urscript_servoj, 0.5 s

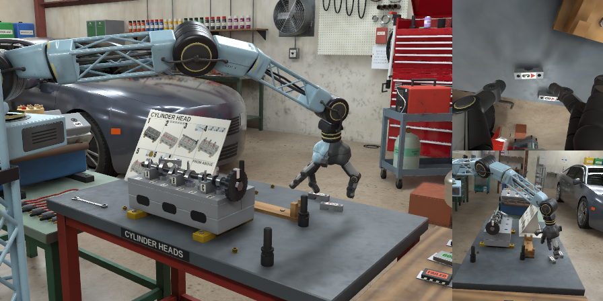R joints 59 78 23 43 -17 53 -131, 697 -724 71, 22 -2 -98, 9 100 0, 88, tips 0 -57 176, 30 125 157, 0 54 178, -30 125 157. Torso joints 609. Camera -809 -1011 524, 89 39 -21, 40 -92 0
servoj([1.0338, 1.3577, 0.4073, 0.7454, -0.2881, 0.9229, -2.2902])
rq_move(108)
set_thumb([0.000, -0.057, 0.176])
set_index([0.030, 0.125, 0.157])
set_middle([0.000, 0.054, 0.178])
set_ring([-0.030, 0.125, 0.157])
set_torso([0.609])

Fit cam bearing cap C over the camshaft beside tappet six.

servoj([1.0382, 1.3966, 0.4265, 0.7146, -0.2925, 0.9225, -2.3615])
rq_move(107)
set_index([0.030, 0.124, 0.157])
set_middle([0.000, 0.055, 0.178])
set_ring([-0.030, 0.124, 0.157])
